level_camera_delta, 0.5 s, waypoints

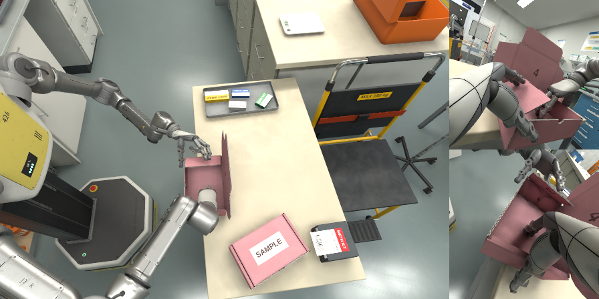R -71 946 262, 1 100 -7, 2 7 100, 104, tips 9 -11 133, 26 113 135, 7 110 135, -11 44 71. L -124 884 435, 25 36 -90, -92 37 -10, 104, tips 9 10 133, 26 -109 136, 7 -115 135, -11 -43 71. Base. Camera 1728, 0 88 48, 100 0 0

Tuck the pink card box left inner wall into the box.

R500517499493501502499t500501500i499501499m493518498r500500500 L504513488534517532500t500500500i500497500m500504501r500500500 B500500500
